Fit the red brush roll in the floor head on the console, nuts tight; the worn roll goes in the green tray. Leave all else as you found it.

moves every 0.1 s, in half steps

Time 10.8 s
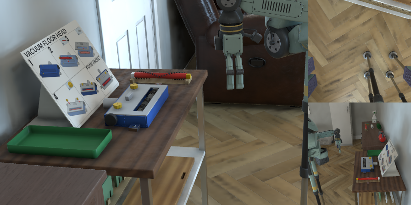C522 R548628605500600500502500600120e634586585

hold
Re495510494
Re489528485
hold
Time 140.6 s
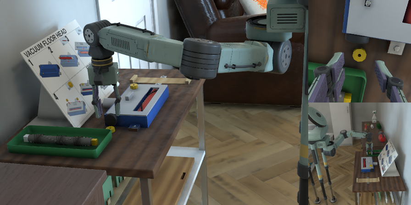C522 R453649618500600500599500489046e522594560

hold
hold
R501516502500494500500
R499532503500490500500
R498548501500494500500e497518497
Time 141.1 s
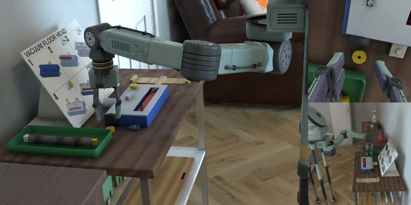C522 R453651618500600500600500492046e521596559

R500556500500498500500e497520497
R502548499
R500530500
R500514500
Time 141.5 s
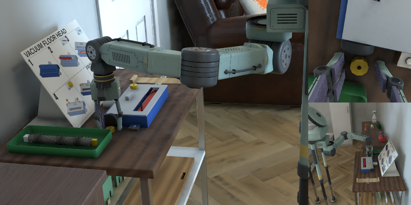C522 R453662618500600500600500493046e521600559

hold
R500500500
R500500500500500500460
R500500500500500500460
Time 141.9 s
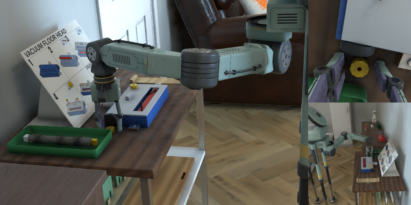C522 R453663618500600500600500493046e521600559

R500500500500500500460
R500500500500500500460
R500500500500500500465
hold
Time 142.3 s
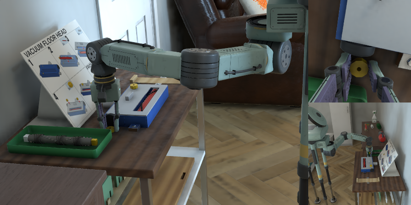C522 R453663618500600500600500493026e521600559

hold
hold
hold
hold
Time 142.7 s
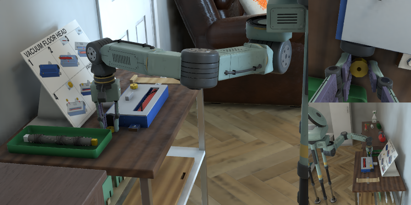C522 R453663618500600500600500493025e521600559

R500476500
R500446500
R500418500500498500500e503458509
R501408502500492500500e503450514
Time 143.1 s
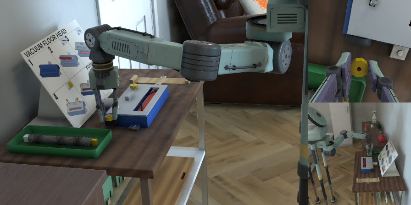C522 R453652618499600500600501494025e522595559

R501428510500464500500e503456514
R504462518502432499500e499464515
R505486521501416497500e499468515
R505496521500412500500e495478515
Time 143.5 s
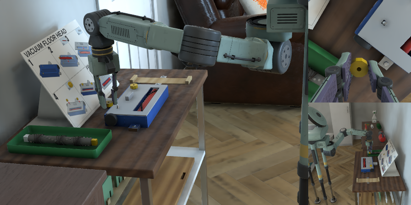C522 R454642622500600500590500543025e522586562

R505500521500412500500e491504505
R505500521500412500500
R504502522502410499500
R504500522500412500500e492502507
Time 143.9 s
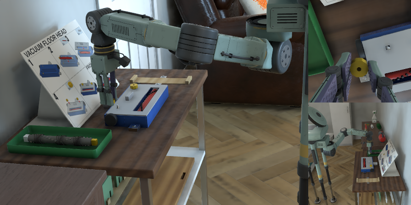C522 R455642627500600500544500590025e520586564

R505500521500410500500e492504507
R505500521500412500500e494496508
R505498521500412500500e489508506
R505500521500412500500e490502508
